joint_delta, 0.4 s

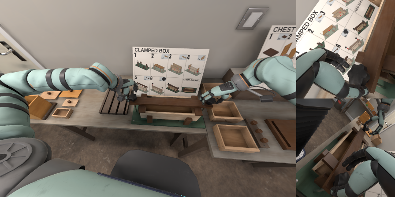R joints 54 68 -40 107 137 -90 -27, 430 -201 163, 0 0 -100, -13 99 0, 47, tips 12 8 104, 18 68 105, 3 68 105. L joints 60 75 -52 139 79 -84 84, 408 171 162, 0 -1 -100, -93 37 0, 52, tips 25 -3 104, 18 -68 105, 3 -68 105. Torso joints 254. Base. Head 12 48. Camera 129 17 550, 56 14 -81, 21 -98 -2

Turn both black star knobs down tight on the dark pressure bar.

R514488494457513479484497t501504500i500500500m500501500 L512486489532498462553494t488493501i500500500m500500500 B500500500
